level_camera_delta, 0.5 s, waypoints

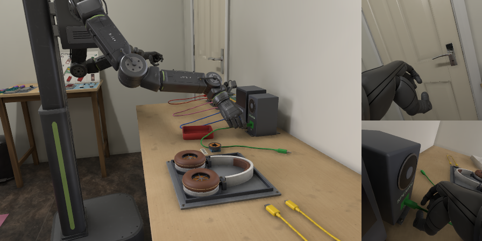R 214 316 932, 44 89 9, 19 0 -98, 5, tips 14 27 90, 15 53 92, 6 36 60, -9 35 52, -18 33 48. L -125 137 1643, 67 74 0, -56 50 -66, 12, tips 14 -22 91, 14 -56 92, 6 -36 62, -8 -34 55, -18 -32 50. Base. Camera 343, -1 29 96, 100 4 0

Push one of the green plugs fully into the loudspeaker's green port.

R500500500500500500495t500504500i501493500m500500501r500499503l500500502 L500500500500500500499t500499500i500500500m500500500l500500500 B500500500
